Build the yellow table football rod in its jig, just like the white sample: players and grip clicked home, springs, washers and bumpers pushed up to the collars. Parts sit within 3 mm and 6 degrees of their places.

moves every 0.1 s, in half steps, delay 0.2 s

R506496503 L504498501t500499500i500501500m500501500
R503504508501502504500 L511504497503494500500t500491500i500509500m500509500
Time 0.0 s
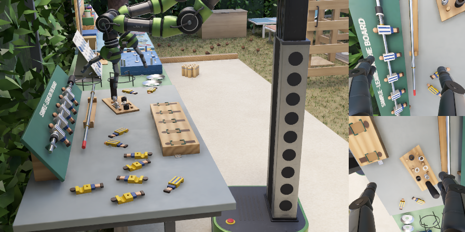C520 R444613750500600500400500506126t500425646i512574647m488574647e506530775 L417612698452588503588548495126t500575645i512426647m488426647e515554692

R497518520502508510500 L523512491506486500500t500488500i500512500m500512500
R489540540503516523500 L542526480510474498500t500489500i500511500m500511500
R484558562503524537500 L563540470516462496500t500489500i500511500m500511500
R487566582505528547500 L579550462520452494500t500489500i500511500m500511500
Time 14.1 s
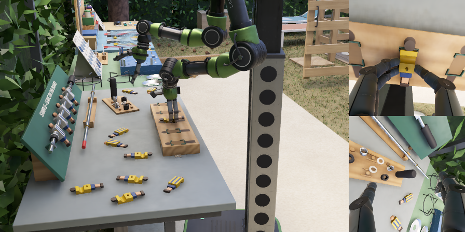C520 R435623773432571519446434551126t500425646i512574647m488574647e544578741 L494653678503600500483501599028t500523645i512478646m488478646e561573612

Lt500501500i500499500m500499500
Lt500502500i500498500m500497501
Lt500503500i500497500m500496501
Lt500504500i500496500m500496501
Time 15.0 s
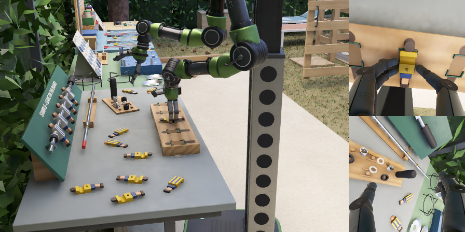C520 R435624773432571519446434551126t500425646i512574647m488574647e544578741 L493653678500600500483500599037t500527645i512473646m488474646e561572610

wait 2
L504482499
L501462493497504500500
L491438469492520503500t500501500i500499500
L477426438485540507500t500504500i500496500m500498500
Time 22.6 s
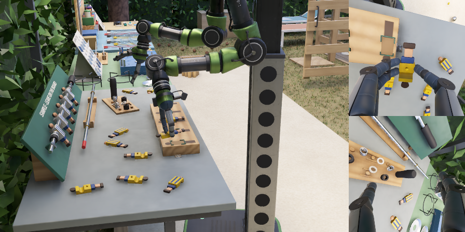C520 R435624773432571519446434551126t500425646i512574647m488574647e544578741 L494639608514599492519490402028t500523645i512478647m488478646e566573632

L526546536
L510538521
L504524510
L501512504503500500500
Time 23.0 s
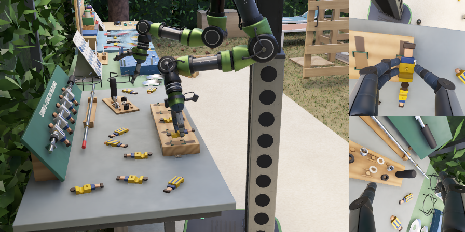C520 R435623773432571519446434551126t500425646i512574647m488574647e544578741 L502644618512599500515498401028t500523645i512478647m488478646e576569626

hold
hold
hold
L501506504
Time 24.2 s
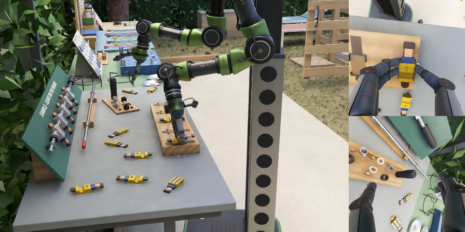C520 R435623773432571519446434551126t500425646i512574647m488574647e544578741 L502651621513599501515499401028t500523645i512478647m488478646e573570624

L506508500497500523500
L506506500497500520500
Lt500494498i500505498m500504499
Lt500498500i500502500m500502500
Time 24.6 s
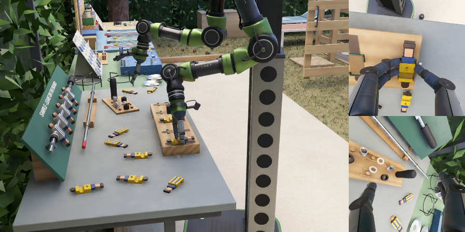C520 R435623773432571519446434551126t500425646i512574647m488574647e544578741 L502653621504600500515500401028t500523645i512478647m488478646e576569622

Lt500501500i500499500m500499500
Lt500502500i500498500m500498500
Lt500503500i500497500m500497500
Lt500504500i500496500m500496500
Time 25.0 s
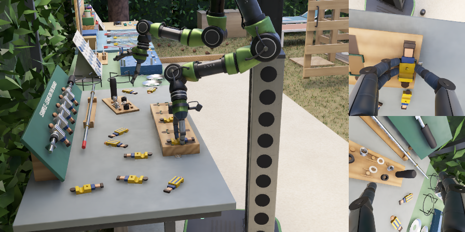C520 R435623773432571519446434551126t500425646i512574647m488574647e544578741 L502653621501600500515500401030t500524645i512477647m488477646e578568621

Li500495500
hold
Lt500501500i500498500m500498500
Lt500501500
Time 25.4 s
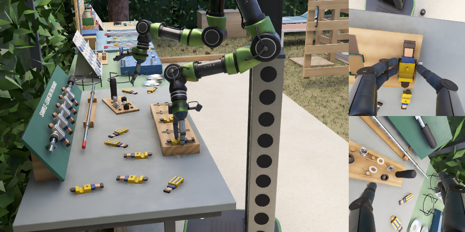C520 R435623773432571519446434551126t500425646i512574647m488574647e544578741 L502653621501600500515500401038t500528645i512473647m488473646e578568621

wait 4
L503484500
L497466500
L472448495500502500500
L440444487500504500500t500503500i500497500m500497500
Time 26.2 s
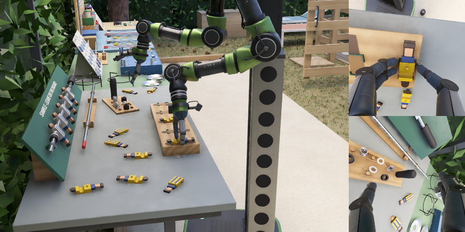C520 R435623773432571519446434551126t500425646i512574647m488574647e544578741 L502652621501600500515500401041t500529645i512472647m488472646e578568621

L402450477501506501500
L375466470501510501500i500498500
L360486466501510501500
L355504462500512500500
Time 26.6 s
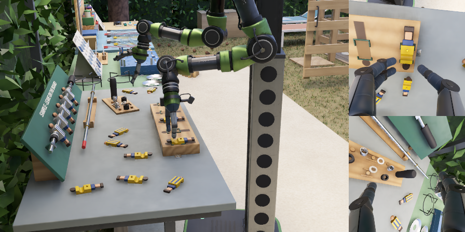C520 R435623773432571519446434551126t500425646i512574647m488574647e544578741 L492644619500600500513500401045t500532645i512469647m488470646e575569624

L364520465499512501500
L381532467499510501500
L416542477499508501500
L450548485
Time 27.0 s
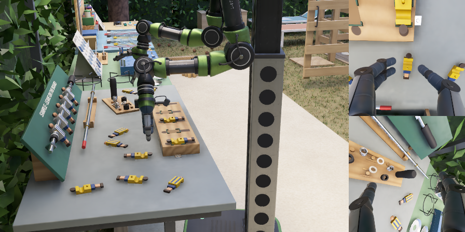C520 R435624773432571519446434551126t500425646i512574647m488574647e544578741 L470645613501600501506501400046t500532645i512469647m488469646e556576630

L479544493
L493534499
L500520500
L500510500
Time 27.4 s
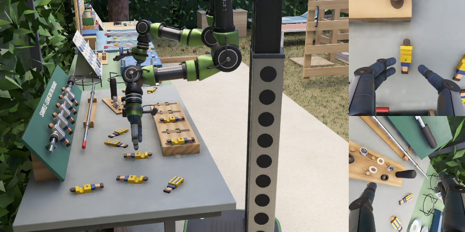C520 R435624773432571519446434551126t500425646i512574647m488574647e544578741 L461652611501600500504500400046t500532645i512469647m488469646e545578631

hold
hold
hold
hold
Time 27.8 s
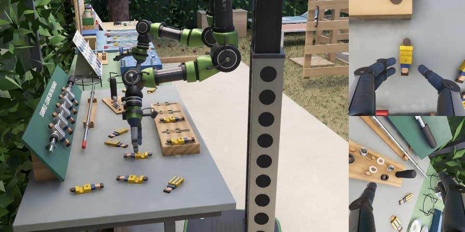C520 R435623773432571519446434551126t500425646i512574647m488574647e544578741 L461654611500600500504500400046t500532645i512469647m488469646e544578631

L503512503499498501500
L504526507499494501500
L504538507
L501540504
L501536501
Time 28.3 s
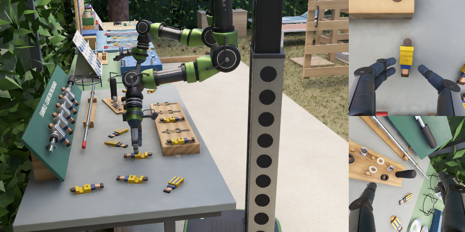C520 R435623773432571519446434551126t500425646i512574647m488574647e544578741 L461656611500600500505500400046t500532645i512469647m488469646e544578631

L503528500
L503518500
hold
hold
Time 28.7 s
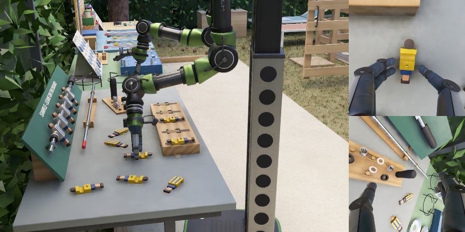C520 R435624773432571519446434551126t500425646i512574647m488574647e544578741 L461662612500600500506500400046t500532645i512469647m488469646e542578630

hold
L500500500
hold
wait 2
Lt500496500i500504500m500504500
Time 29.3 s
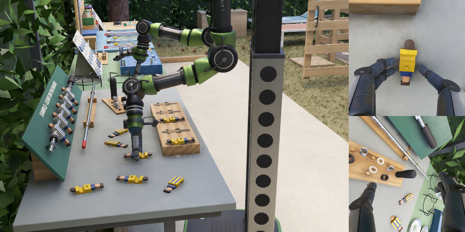C520 R435623773432571519446434551126t500425646i512574647m488574647e544578741 L461663612500600500506500400046t500532645i512469647m488469646e541578630

Lt500488500i500512500m500512500
Li500512500
Lt500498500i500502500m500501500
Lt500496498i500503498m500502499
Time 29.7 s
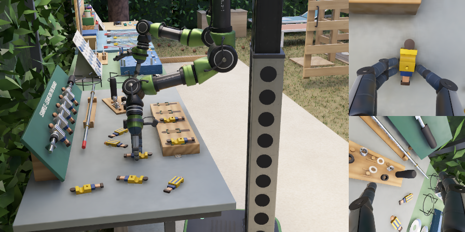C520 R435623773432571519446434551126t500425646i512574647m488574647e544578741 L461663612500600500506500400032t500525645i512476647m488476647e541578630

Lt500493497i500506497m500505498
L503496500t500492497i500507498
L503480500
L503458503501496501500t500494499m500505499
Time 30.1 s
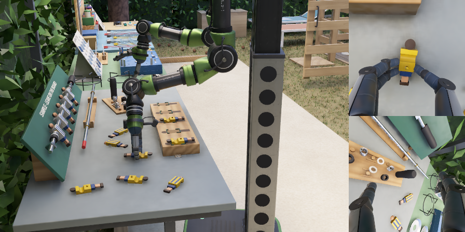C520 R435624773432571519446434551126t500425646i512574647m488574647e544578741 L461663612500600500506500400028t500522644i512478646m488478646e541578630

L506432523509474508500
L509416545517446517500
L515420573526418525500
L519432592530402529500
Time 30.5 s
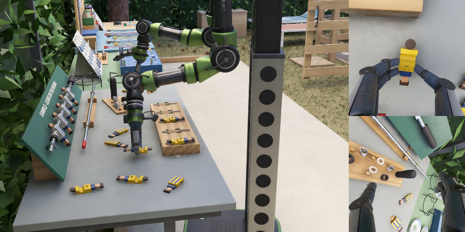C520 R435623773432571519446434551126t500425646i512574647m488574647e544578741 L461656614497600502513502401027t500522645i512478646m488478646e543578630

L527448604533394529500
L529460610534392528500
L534468609534394522500
L535474607531398517500
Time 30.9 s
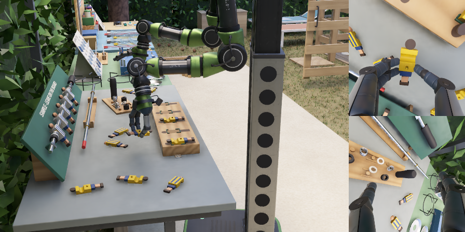C520 R435624773432571519446434551126t500425646i512574647m488574647e544578741 L463646628477597511558522422027t500522645i512478646m488478646e550577629

L536478603528402511500
L538480601526404505500
L539482603523406497500
L542484603521406490500
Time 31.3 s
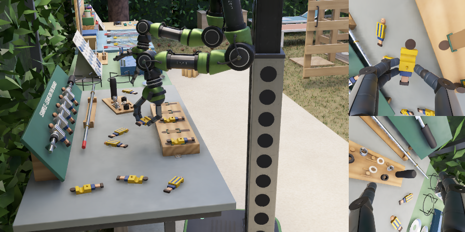C520 R435623773432571519446434551126t500425646i512574647m488574647e544578741 L467641645462592508586539468027t500522645i512478646m488478646e557576625

L542484606520406486500
L545486608520406483500
L546486613520402477500
L549486615520398474500
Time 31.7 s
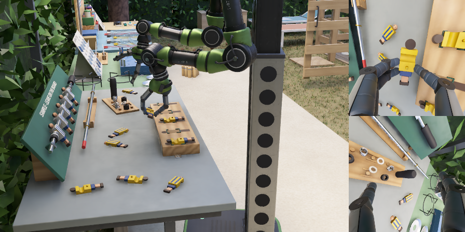C520 R435624773432571519446434551126t500425646i512574647m488574647e544578741 L473639661463593498591537518027t500522645i512478646m488478646e556576621

L549486621519394472500
L552488624519390472500
L551492628519386469500
L552498627521384467500
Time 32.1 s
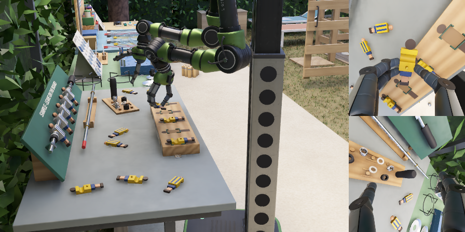C520 R435624773432571519446434551126t500425646i512574647m488574647e544578741 L480637678478597490571523567027t500522645i512478646m488478646e550577620

L547510624522382466500
L542524614521386467500
L528542586517410474500
L515556554513440481500
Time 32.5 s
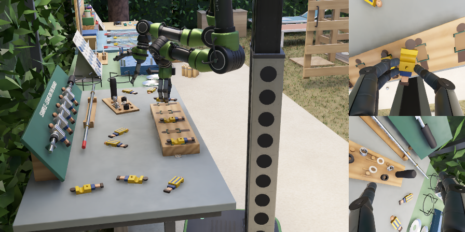C520 R435624773432571519446434552126t500425646i512574647m488574647e544578741 L488637698501600493520507598027t500522645i512478646m488478646e544578621

L505554524508468491500
L499544507
L497526500
hold
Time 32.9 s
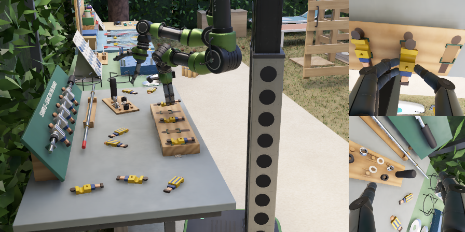C520 R435624773432571519446434552126t500425646i512574647m488574647e544578741 L491645707512599501487501599027t500522645i512478646m488478646e541578623

hold
hold
hold
hold
L501506499500494497500
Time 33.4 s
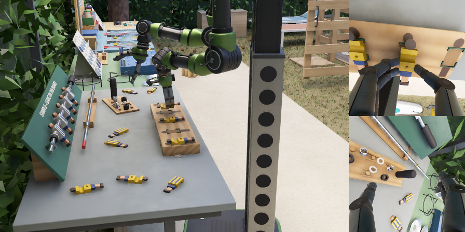C520 R435624773432571519446434551126t500425646i512574647m488574647e544578741 L490647707512599502486500599027t500522645i512478646m488478646e541578623

L503514497500490494500
L501518496
L500518497500494497500
L500516497
L500514497
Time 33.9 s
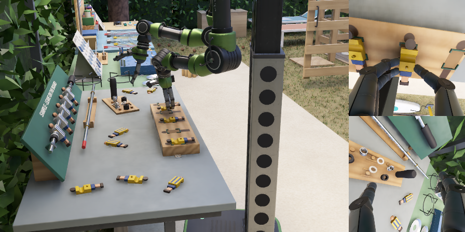C520 R435624773432571519446434552126t500425646i512574647m488574647e544578741 L490649707514599502482500598027t500522645i512478646m488478646e541578623

L500510497499500504500
L499506499499500510500t500493498m500506499
L503506500497500517500
L506508500497500523500
